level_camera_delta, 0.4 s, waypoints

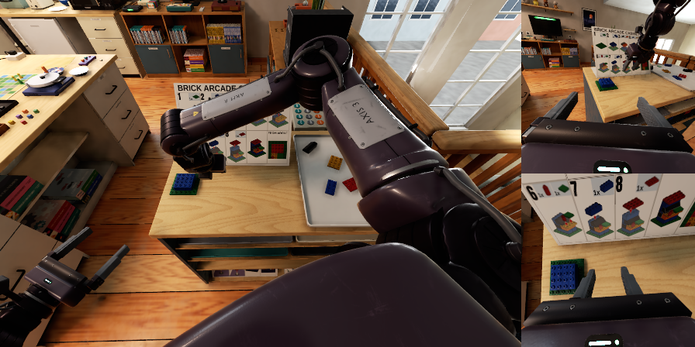R -158 518 432, -1 87 49, 100 1 1, 47. L -377 481 173, 36 19 91, 93 0 -37, 110. Base. Head -31 51. Camera 610, 0 78 63, 100 0 0

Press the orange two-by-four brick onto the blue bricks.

R652502477496499499500 L500500500500500500500 B500500500 E500500
